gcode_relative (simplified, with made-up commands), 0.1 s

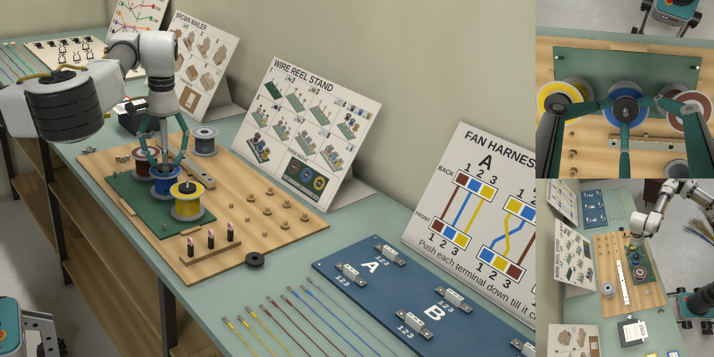R 561 -165 98, 0 1 -100, 23 97 0, 41, tips 0 -26 199, 25 14 200, -23 13 200. Base. Camera 295 -1312 747, 37 78 -50, 91 -40 5

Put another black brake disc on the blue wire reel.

G91 G1 X0.0 Y0.0 Z0.0 A0.0 B0.0 C0.0 S52.5
M100 (thumb) 0.0 -2.6 0.0
M100 (index) 1.6 1.1 0.0
M100 (middle) -2.6 1.6 -0.1
